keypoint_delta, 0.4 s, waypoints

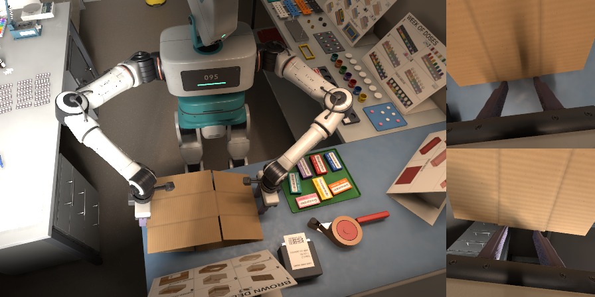R -306 988 352, -24 97 -4, 15 0 -99, 60. L 130 1073 423, -12 99 -2, -16 0 99, 60. Base. Camera 1086, -1 84 54, 100 1 0

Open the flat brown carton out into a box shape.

R588452525463486497459485496 L528502505454489495449489494 B500500500
